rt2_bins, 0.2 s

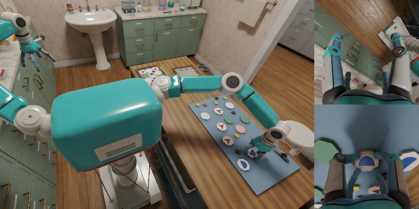R -342 -651 29, 0 1 -100, 46 89 0, 44, tips 0 -28 122, 30 0 123, 0 30 122, -30 0 122. L 498 283 274, 0 0 -100, 0 -100 0, 126, tips 0 73 123, 73 0 123, 0 -73 123, -73 0 123. Base. Camera -433 13 768, 60 -32 -74, -41 -91 6

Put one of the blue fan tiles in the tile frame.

0 128 128 128 128 128 128 197 128 137 125 116 128 123 128 116 123 140 128 123 128 128 128 128 128 128 0 128 128 128 128 128 128 128 128 128 128 128 128 128 128 128
